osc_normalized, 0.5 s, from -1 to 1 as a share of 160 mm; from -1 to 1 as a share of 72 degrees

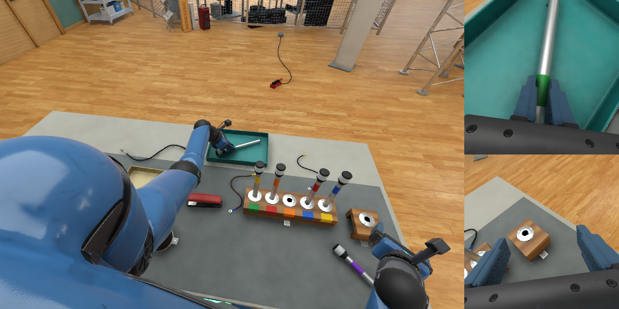R 494 -244 209, 82 -23 -53, -27 -96 0, 94. L 705 415 23, 49 -36 -80, -59 -81 0, 18. Base. Camera 97 41 779, 56 35 -75, 52 -85 0

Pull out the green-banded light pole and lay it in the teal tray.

[0.000, 0.000, 0.000, 0.000, 0.000, 0.000, -1.00, 0.000, 0.000, 0.000, 0.000, 0.000, 0.000, 0.03, 0.000, 0.000, 0.000]
